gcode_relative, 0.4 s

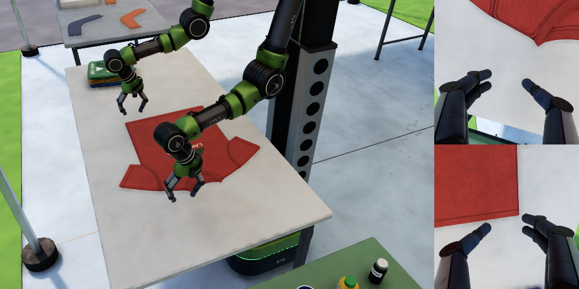R 538 -239 67, 15 0 -99, 99 0 15, 52, tips 0 -35 146, 12 34 147, -12 34 147. L 495 314 65, 21 1 -98, -98 -1 -21, 51, tips 0 35 146, 12 -33 147, -12 -33 147. Base. Camera 702 1105 912, -30 -72 -62, -92 38 0

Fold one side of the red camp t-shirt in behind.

T1 G91 G1 X-17.3 Y6.3 Z-11.0 A-0.1 B2.5 C0.0 S52.0
T2 G91 G1 X1.4 Y-55.5 Z-10.0 A0.3 B3.3 C0.1 S51.4
